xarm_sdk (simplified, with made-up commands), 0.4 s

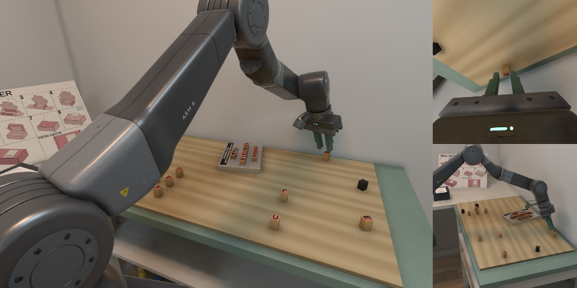R 707 -424 72, 21 -28 -93, 69 72 -6, 25. Camera -87 -232 423, 89 20 -41, 20 -98 -4
arm.set_servo_cartesian([707.3, -423.6, 72.3, -176.3, 20.5, 137.5])
arm.set_gripper_position(191)

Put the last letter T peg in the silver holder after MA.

arm.set_servo_cartesian([709.6, -426.1, 70.5, -175.7, 22.2, 145.8])
